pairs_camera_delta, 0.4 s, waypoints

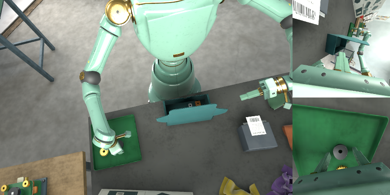R -142 239 930, 13 39 91, 51 76 -40, 69. L 422 -1 803, -83 34 44, -54 -29 -79, 0. Base. Camera 941, -14 -40 -91

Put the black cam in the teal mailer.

R: position x=+0 y=+3 z=+6 rotation rx=-0.1 ry=+0.0 rz=+0.0 | L: position x=+0 y=+0 z=+0 | base forward=+0 left=+0 turn_left=+0.0
